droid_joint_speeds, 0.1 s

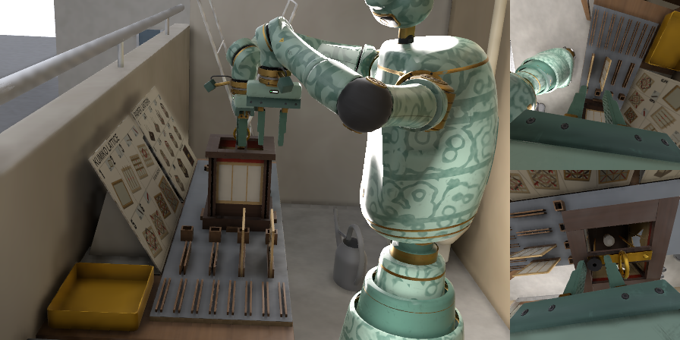R joints 110 9 -95 87 -113 106 36, 477 16 1008, 1 0 -100, 16 -99 0, 34. L joints 112 62 -81 122 153 -130 21, 400 271 1080, 1 -1 -100, 100 4 1, 30. Torso joints 287. Base. Camera 397 1537 1415, 3 -95 -31, -100 -4 4

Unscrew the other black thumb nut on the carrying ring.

[-0.13, 0.00, 0.17, 0.00, -0.24, 0.21, 2.02, 0.70, 0.00, 0.01, 0.00, 0.02, 0.00, 0.00, 0.01, 0.72, 0.002, 0.000, 0.000, 0.00]
